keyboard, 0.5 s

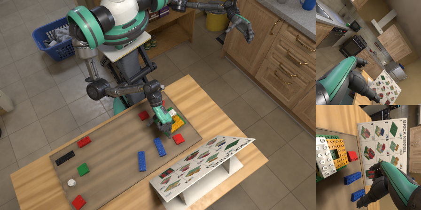R -31 1004 446, -35 81 -46, 86 8 -51, 72, tips 15 -13 123, 16 104 124, 6 44 74, -10 40 66, -22 39 60. L 373 825 881, -43 2 -90, -90 -2 43, 96, tips 15 12 123, 21 -106 124, 4 -106 125, -13 -107 122, -28 -104 102. Base. Camera 2014, -3 86 50, 100 4 0

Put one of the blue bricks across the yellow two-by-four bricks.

R> d2 f14 s24 k1 e20 l2
